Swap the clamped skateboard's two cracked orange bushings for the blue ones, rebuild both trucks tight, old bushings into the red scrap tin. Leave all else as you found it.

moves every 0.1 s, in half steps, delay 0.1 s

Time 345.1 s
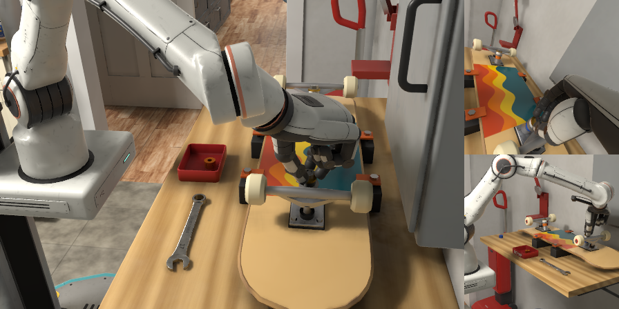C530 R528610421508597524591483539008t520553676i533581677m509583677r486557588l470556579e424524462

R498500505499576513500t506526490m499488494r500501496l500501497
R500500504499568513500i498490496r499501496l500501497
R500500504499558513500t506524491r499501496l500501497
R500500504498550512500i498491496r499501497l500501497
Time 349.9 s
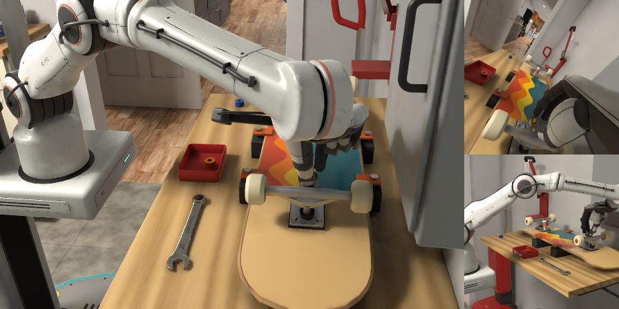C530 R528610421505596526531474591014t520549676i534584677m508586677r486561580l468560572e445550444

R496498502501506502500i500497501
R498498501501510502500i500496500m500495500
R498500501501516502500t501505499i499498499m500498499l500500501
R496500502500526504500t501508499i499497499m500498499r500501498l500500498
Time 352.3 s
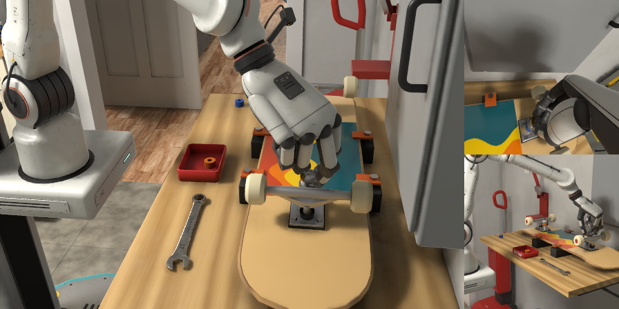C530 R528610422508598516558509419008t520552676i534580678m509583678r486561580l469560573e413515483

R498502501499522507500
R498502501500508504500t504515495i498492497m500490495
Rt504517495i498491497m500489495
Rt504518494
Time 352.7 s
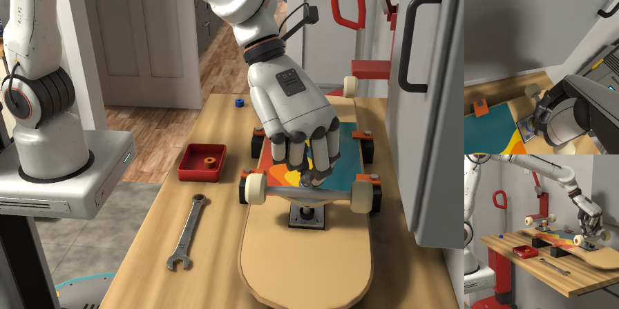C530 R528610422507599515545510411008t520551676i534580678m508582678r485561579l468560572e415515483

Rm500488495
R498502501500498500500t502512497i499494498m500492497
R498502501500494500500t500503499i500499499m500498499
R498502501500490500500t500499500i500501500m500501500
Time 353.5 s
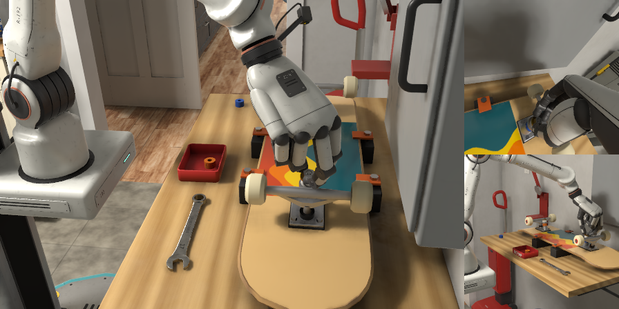C530 R528610422507599516554509417012t521550676i534582678m509584678r485561579l468560572e413515483

R497500499498458490500i500503500
R497498499500458489500t500498500
R497498499500458489500i500501500
R497498497500458489500t500501500i500501500r500499502l500500503
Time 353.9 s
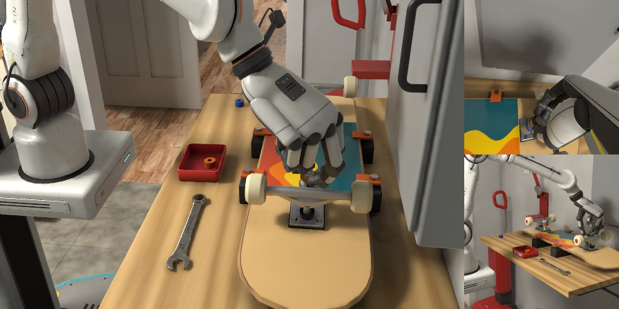C530 R528610422508598517579504439019t520546676i534586678m509587678r485561579l468560572e411515481

R497498497500458489500t501500500r501497509l501497507
R499498498500456489500r501498506l501495506
R500498500500452489500r500499503l501498506
R499498498499448487500r500498505l500501504
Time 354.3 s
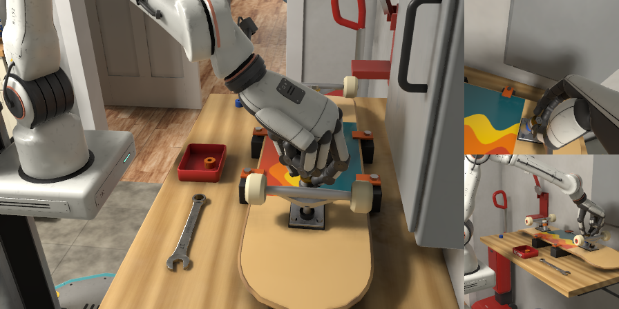C530 R528610422508598518595498468020t521546676i534587678m509587678r486558586l469556579e414516477

R499496498498444486500l501501504
R499498498500438485500
R499498498500432485500r500500503
R499500498500424485500l500499501
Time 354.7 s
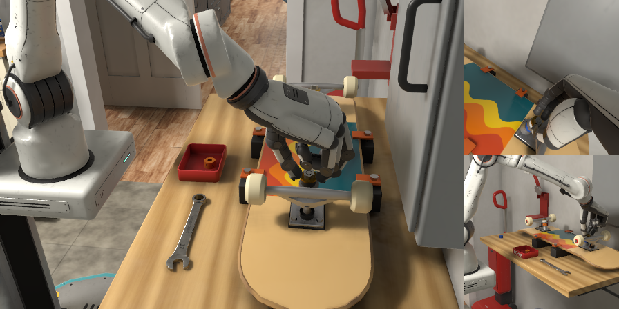C530 R528610421509598520599488511020t521546676i534587678m509587678r486556591l470556583e420521467

R499498498499420483500r500501502
R499500498499418483500
R500500500500418485500l501500501
R500500500501420487500
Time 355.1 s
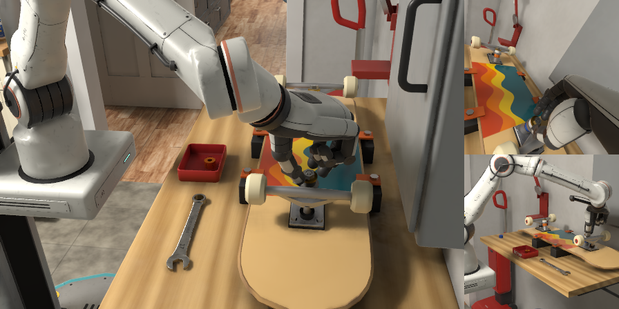C530 R528610421509597522579479558020t521546676i534587678m509587678r486557594l469556584e430530456

R500500500501428487500
R501500502502450490500
R499500503502480499500t499499501
hold
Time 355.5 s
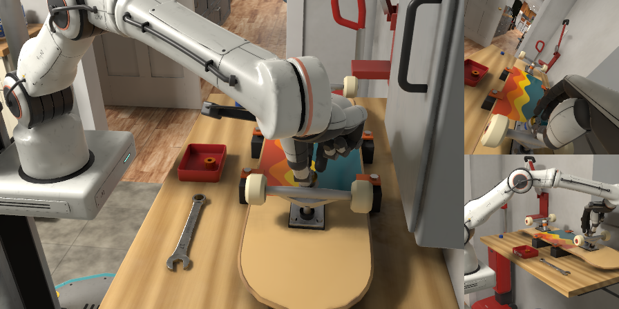C530 R528610421507596525537474589019t522547676i534587678m509587678r486557594l470556585e443546445

hold
hold
hold
Rt500503500i500497500m500495499
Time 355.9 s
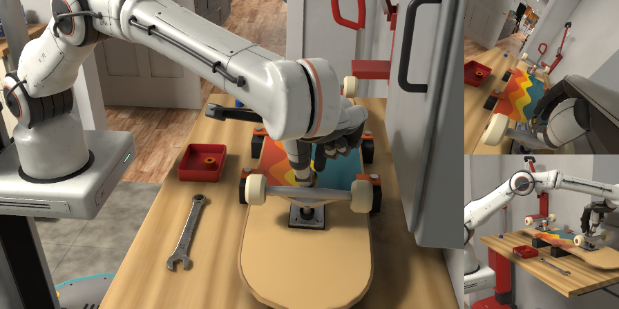C530 R528610421506596526537474589019t521547677i534587678m509587678r486557594l470556585e443546445

Rt500505500i500496500m500494499
Rt500505500i500495500m500495500
Rt500499500i500495500m500501500
Ri500495500m500500499
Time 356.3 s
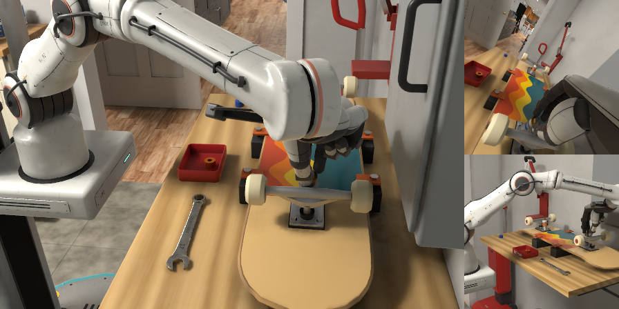C530 R528610421506596526537474589012t521549677i534582678m509584679r486557594l470556585e443547445

Rt500503499i500499500m500498499
Rt501509498i499498499m500495499r500500498l500500498
Ri499499499r500500496l500500497
Rt501508498i499497499m500495498l500500496
R499500503500504500500t501508498r499501497l500501497
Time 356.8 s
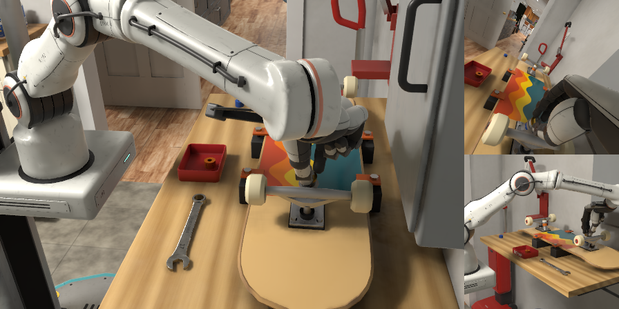C530 R528610421506596526537474589010t521550677i534581678m509583678r486557591l470556582e443547445

R499500503501508502500t501509497i499496498m500494497r499501497l500501498
R499500503501512502500t501510497i499496498l500501498
R499500503502522504500t501511497i499496498r500501498
R497500503501538508500t501512497i499495499m499493497l501500499
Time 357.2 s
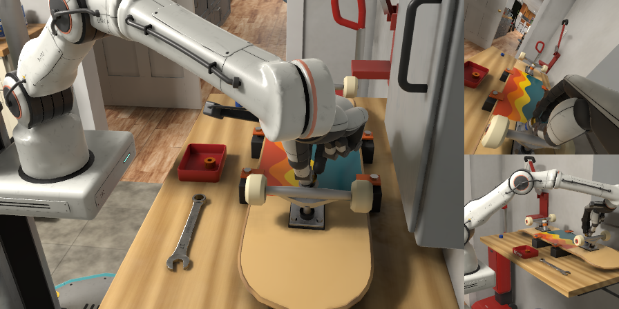C530 R528610421506596526544474586009t521551676i533580677m509583678r486558588l469557579e441543446

R497500503500550511500t501513497m499492497
R497500503500554511500t502514496i499494498r500500499l501500499
R497500503501552508500t503515496m500491496
R497502503501544506500t504516495i499493498m500490496r500500499
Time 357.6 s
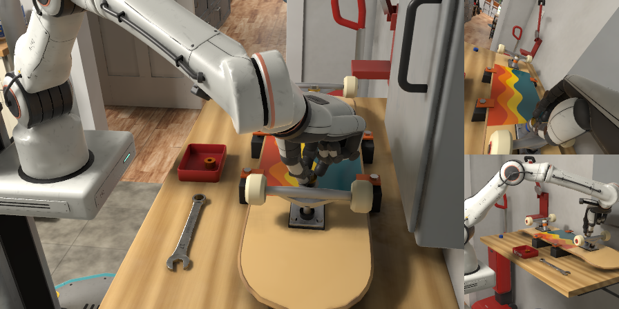C530 R528610421507597525570478568008t520551676i534580678m509583678r486558587l470557578e434534452

R499504503500532504500t505517495m499489495r500501499l500500499
R500504504500528504500t505518494m499488494r500501498
R500506504500528504500t506519494i498493497m499487494
R500506504498528505500t506520494m499486494l501500499
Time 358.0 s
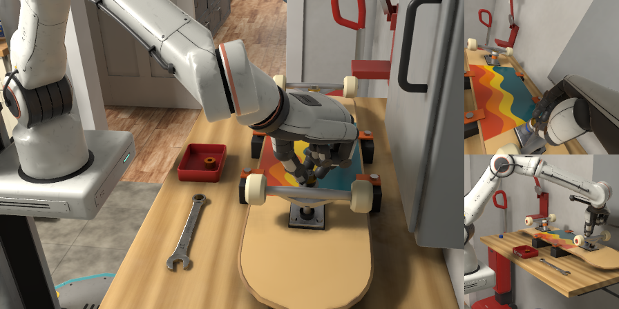C530 R528610421509597524588481544007t519552676i534578678m509583679r486559585l469557577e426526459

R500506504499526507500t507521493i498492497
R500506504501526506500
R499506503501528506500t508523492m499484492r499501499l500501499
R499506503500528504500
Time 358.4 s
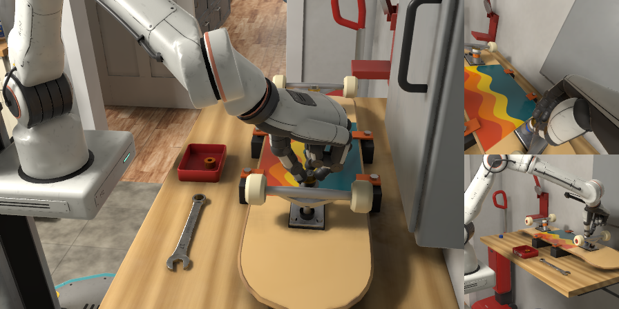C530 R527610421509597523596485525007t518552676i534578677m509583679r486559584l470557576e422522465

R502506504500528504500t508524492i497491497m499483492r500501498
R502506504499528507500t509525491m499482491l501500499
R501506502499528507500t510526491
R501506502501526506500t511528490i497490496m499481490r500500499
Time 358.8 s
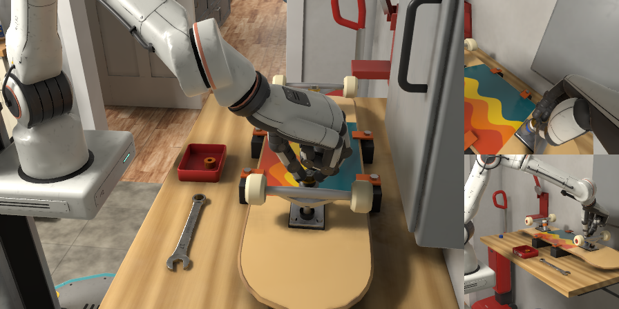C530 R528610422510597521599488507007t517552676i534577677m509584679r486560583l469558575e419520469

R501506502501526506500
R501506502499528507500t513530489m498479489r499501498l500501499
R498508501499528507500
R500508500499528507500t514532488i498490496m497478489
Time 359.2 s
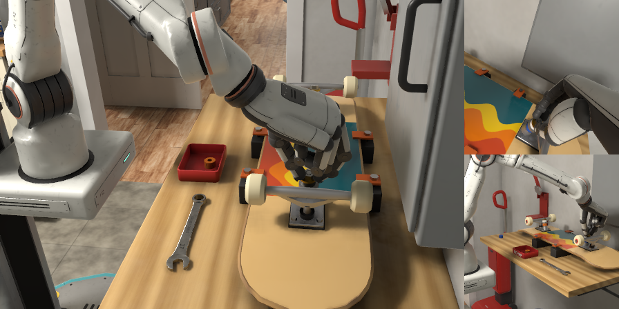C530 R528610422510597520599493485006t516552676i533577677m509584679r486560581l469559574e415517474

R501506502500528509500t514532487i497488495m499479489l500500499
R501508502500528509500t514533487i497487495r500500499
R501508502501524506500t515534486
R499508503500514504500
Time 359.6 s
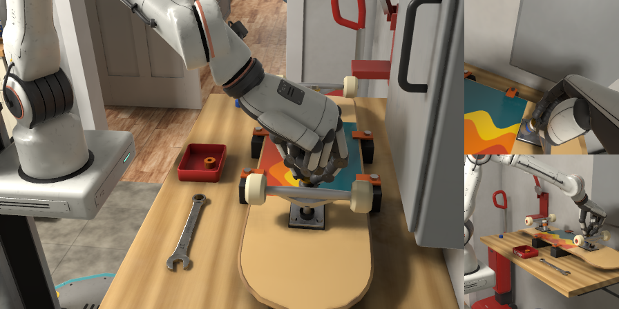C530 R528610421510598518593497465006t517553676i534577677m509582679r485560581l469559573e412515478

Rm498478488r500501499l501500499
hold
hold
R499504503501494502500t510523492i497492496m498485492
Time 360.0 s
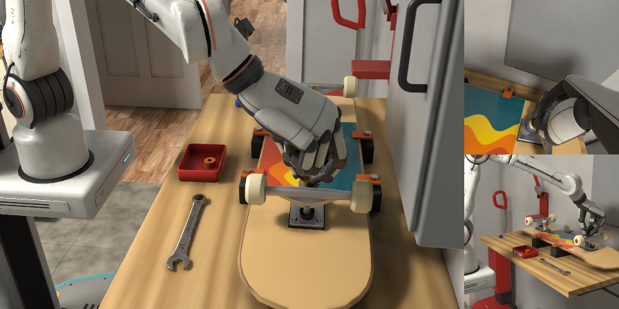C530 R528610421510598518592497461006t518553676i535577677m510583679r486561580l469559572e412515479

R501502502500490500500t502505498i499498499m499496498l500500501
R501502502500486500500t500499500i500501500m500501500
R498500501499482498500t500499500i500501500m501502500
R497500499499466494500t501499500i500502500m501503500
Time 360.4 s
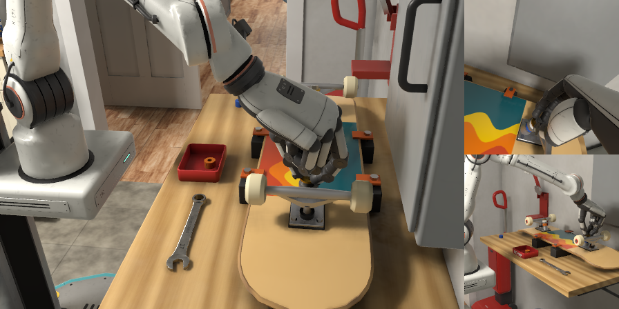C530 R528610422509598518595497468009t517551676i535578677m510583679r486561580l468559573e413516477

R499500498500452489500t501498500i500503500m500503500
R501500497499442487500t502494500i500507500m500505500r500499502l500499502
R499500498498432486500t503494500i499507500m499502499r500500505
R499500498500428485500t503495500i499505501r500499506l502497505
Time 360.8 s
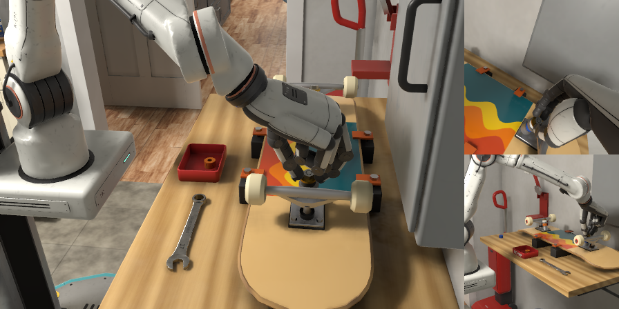C530 R528610421509598520600491498015t518548676i535582677m510587679r486561580l468559573e417518471

R499498498500428485500t502500501r500499504l502496506
R499498498499426483500r500496506l501498507
R500498500500426485500m500499500r500497505
R500500500501426487500t500501500r500498505l501501504
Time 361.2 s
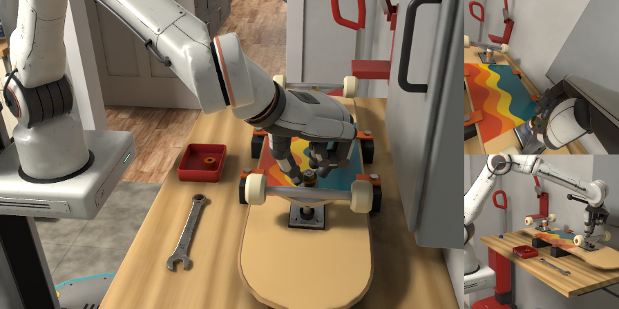C530 R528610421509597522581480555021t521545677i534588678m509588678r486557589l469555582e431530455

R500500500501426487500r500500503
R500498500502440488500r500500503
R500498500502468495500t500499500
hold
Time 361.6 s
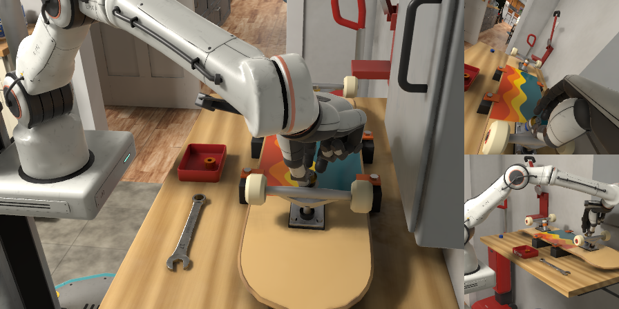C530 R528610421507597525548475584019t521547677i534587678m509587678r486557593l470556584e440541447

hold
Rt500502500i500497500m500497500
Rt500505500i500495500m500495500
Rt500505500i500494500m500495500
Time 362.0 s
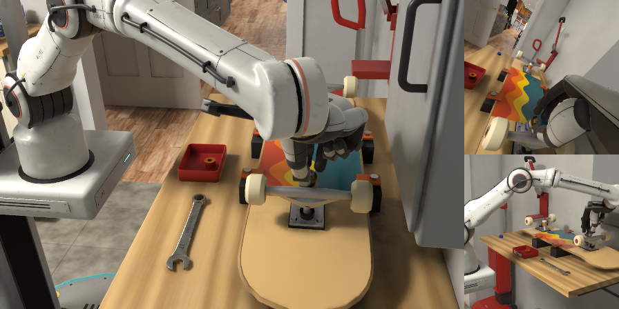C530 R528610421506596526545474586018t521547677i534587678m509586678r486557594l470556584e441544446

Rt500499500i500494500m500495500
Rt500499500i500494500m500499500
R499500503t500506498i499497499m499497498
Rt502520494i498493496m499491495r500501497l500500498
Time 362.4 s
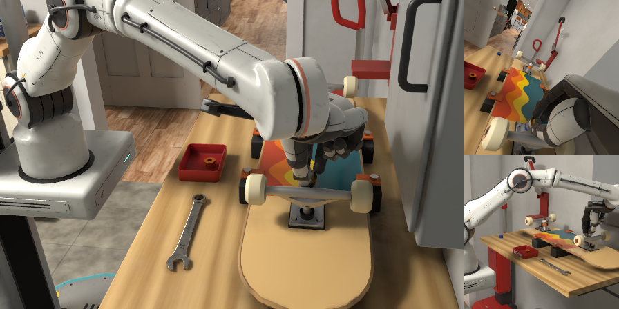C530 R528610421506596526545474586012t521548677i534580679m509582679r486557594l470556584e441544446

Rt503527491i497489495m499487494r500500496l501500496
Rt503528490i497488495m499485493r500500496
R499500503500502500500t503530488i497487495m499483492r500500496l501501496
R499502503500506500500t503533487i497486495m499481491r500500496l501501496
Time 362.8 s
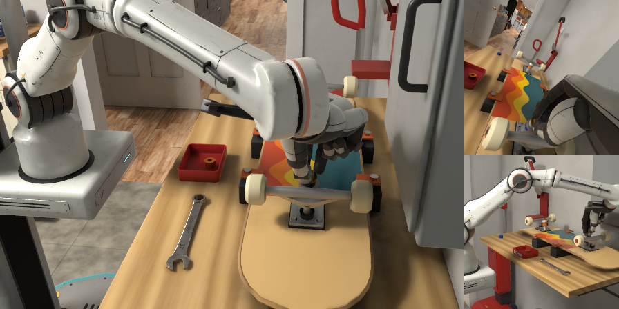C530 R528610421506596526545474586007t521552676i533578677m509583678r486557590l470556581e441544446

R499504503499512503500r500501496
R499504503500518504500m499481490r500501496l500501497
R500506504500522504500t504532487r500501496l500501497
R500506504500526504500
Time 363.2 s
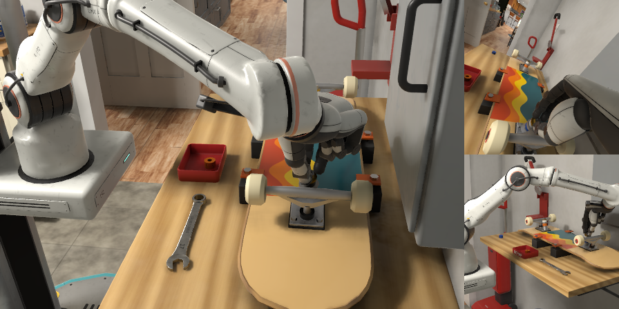C530 R528610421507596526554474580006t520552676i533577677m509583679r486557584l470557576e438540448

R500508504499528507500t506532487m498480490r499501497l500501497
R502508504499530507500
R501508502499528507500
R501506502499530507500t510532487i497489495m498479489r500502499l500501499
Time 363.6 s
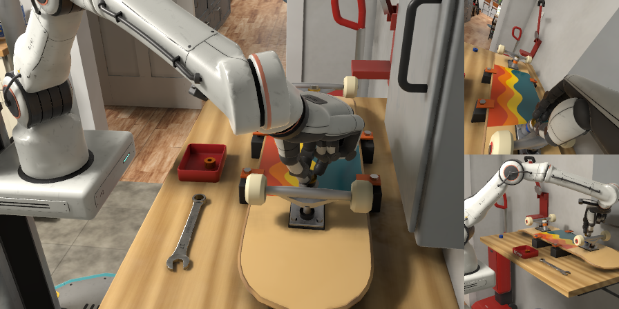C530 R527610421508596525568476569006t517552676i533576677m509584679r486558581l469559573e434535451

R503508501498530505500
R503506501498530505500
R503506501499530507500t512531488i497488495r499502499
R503506501499530507500
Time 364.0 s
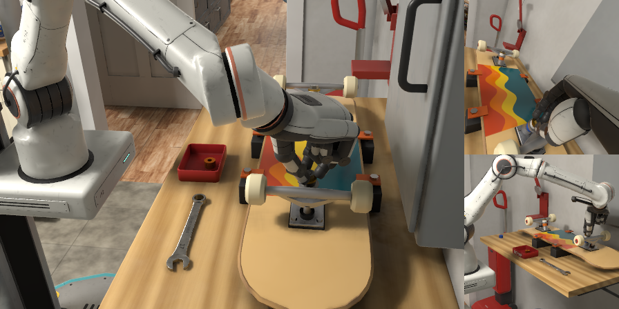C530 R527610421508597525584480551004t515554675i534577677m507583679r486560580l469560572e428528457

R503506501498530505500t515531488
R503506501498530505500
R503506501499532507500
R503506501499530507500t518531488m501479489
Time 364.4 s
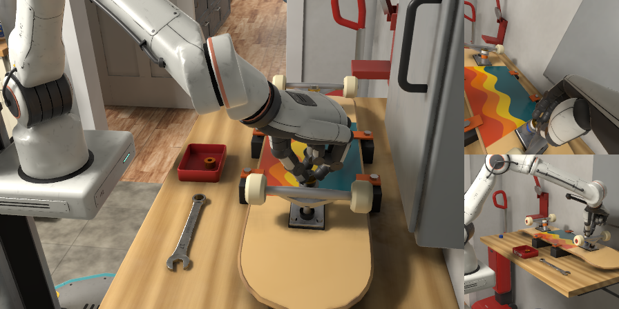C530 R527610422509597524593483532004t513554675i534575677m507583679r485561580l469560572e423523463

R504506498497520503500
Rt520531488m500477488
hold
Rt521531487m498476487
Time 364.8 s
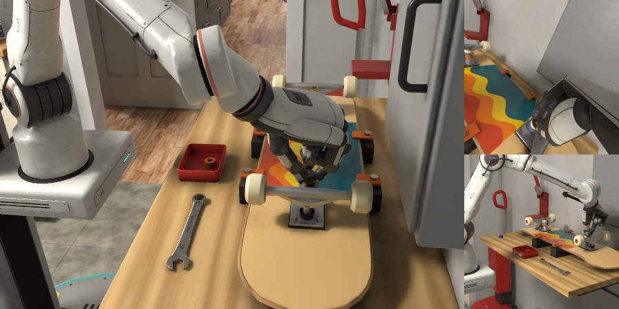C530 R527610422510597523596485522004t512554675i535575676m509584679r485561580l469560572e422522465

Rt516525491i497492496m499480490
R504506498499504503500t507510498i499497499m500492497
Rt500499500i500501500m501501500
Rt500499500m500502500
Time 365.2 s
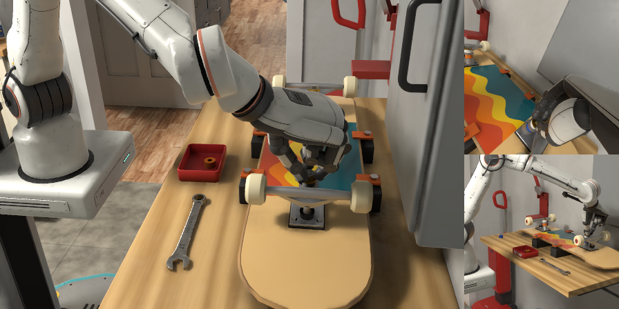C530 R527610422510597523596485522004t512554675i535575676m509584679r485561580l469560572e422522465

Rt501499499i500503500m500503500
Rt501499500i500502500m500503500
Rt502496500i500506500m500505500r500499501l500499501
R499502503t506492501i499510500m500503499r500496504l501497504
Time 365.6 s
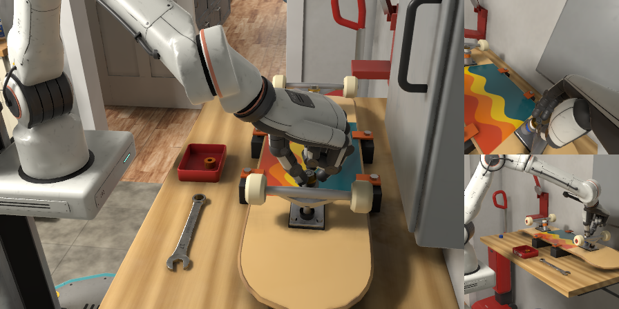C530 R528611421509597522597486521011t512551675i536579677m509587679r485561580l469560572e422522465

Rt509491502i499511501r500497509l502496506
Rt510493501i499506501m500499499r500500507l501498507
R498496501t508497501i499501501r500500504
R497480497t502501500r500500503l500500502
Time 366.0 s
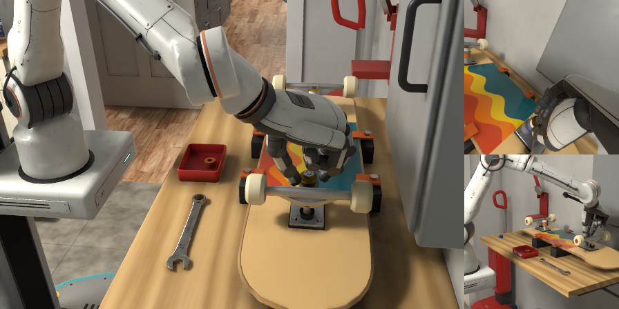C530 R528611421509597522597486521027t522542676i534590678m509590678r486558588l469556580e422522465

R495462493t498503500r500500503l501500502
R497452493r500500503l501500502
R497454493r500500503l501500503
R498472496
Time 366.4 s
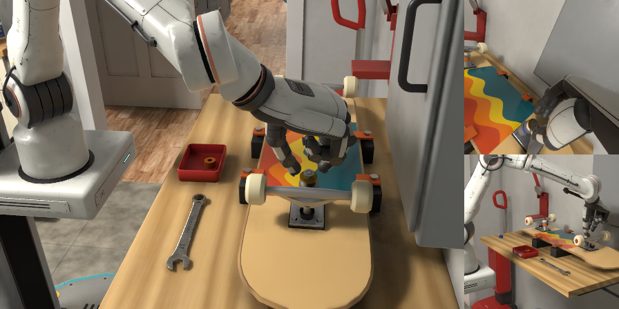C530 R527605420509597522597486521024t522544676i534589678m509589678r486558591l470556582e421521466

Rr500499502l500500502
R498498501
hold
R498498505t500501500i500498500m500498500
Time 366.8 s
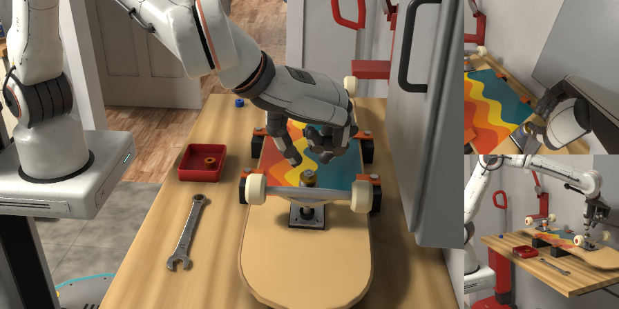C530 R527601419509597522597486521023t522544676i534589678m509589678r486557594l470556585e420521466

R504494529496500500500t500502500i500499500m500499500
R508488560492498501500t501510498i499495499m499496499r500501497l501500497
R514486592488498503500t500501500i500499500m499500500r500501500l501500500
R517492615485498505500t500506498i499496499m500496499r500500498l500500499
